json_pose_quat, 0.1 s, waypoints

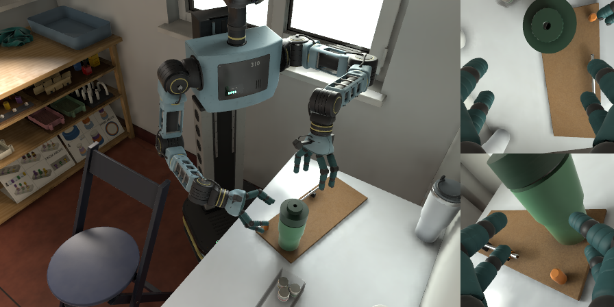R 493 -94 116, 52 80 -28, 64 -59 -49, 56, tips 19 -35 131, 19 37 131, -19 58 131, -19 -36 131. L 548 19 285, 25 -17 -95, -96 -12 -24, 92, tips 19 54 131, 19 -54 131, -19 -54 131, -19 54 131. Base. Camera 1160 -525 1066, -68 31 -67, 41 91 1
{"right": {"position": [0.493, -0.094, 0.116], "rotation": [0.417, -0.779, -0.180, -0.432], "gripper": 0.056, "thumb": [0.019, -0.035, 0.131], "index": [0.019, 0.037, 0.131], "middle": [-0.019, 0.058, 0.131], "ring": [-0.019, -0.036, 0.131]}, "left": {"position": [0.548, 0.019, 0.285], "rotation": [0.023, -0.732, 0.664, -0.153], "gripper": 0.092, "thumb": [0.019, 0.054, 0.131], "index": [0.019, -0.054, 0.131], "middle": [-0.019, -0.054, 0.131], "ring": [-0.019, 0.054, 0.131]}, "base": [0.000, 0.000, 0.000]}

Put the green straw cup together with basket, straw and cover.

{"right": {"position": [0.465, -0.094, 0.108], "rotation": [0.510, -0.843, 0.049, -0.160], "gripper": 0.029, "thumb": [0.019, -0.021, 0.131], "index": [0.019, 0.022, 0.131], "middle": [-0.019, 0.059, 0.131], "ring": [-0.019, -0.021, 0.131]}, "left": {"position": [0.529, 0.075, 0.331], "rotation": [-0.124, -0.718, 0.591, -0.345], "gripper": 0.093, "index": [0.019, -0.055, 0.131], "middle": [-0.019, -0.055, 0.131]}, "base": [0.000, -0.001, 0.000]}
